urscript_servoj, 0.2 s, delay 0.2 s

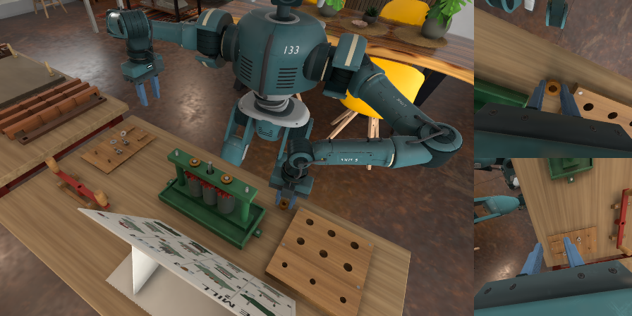R joints 97 79 -74 131 -74 106 -26, 310 -306 1027, 1 0 -100, 99 -16 1, 41. L joints 81 49 -98 122 76 -80 -105, 366 172 829, 1 0 -100, -1 100 0, 29. Torso joints 355. Base. Camera 846 181 1475, -66 -24 -72, -38 92 5
servoj([1.7003, 1.3750, -1.2923, 2.2869, -1.2833, 1.8487, -0.4586]) # right
rq_move(160) # right
servoj([1.4069, 0.8560, -1.7107, 2.1228, 1.3278, -1.4023, -1.8371]) # left
rq_move(188) # left
set_torso([0.355])
set_base([0.000, 0.000, 0.0000])

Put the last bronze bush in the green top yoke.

servoj([1.6997, 1.3758, -1.2927, 2.2873, -1.2840, 1.8479, -0.4591]) # right
servoj([1.4900, 0.8412, -1.6838, 2.1354, 1.4241, -1.4504, -1.8175]) # left
rq_move(254) # left
set_base([0.000, 0.000, -0.0001])
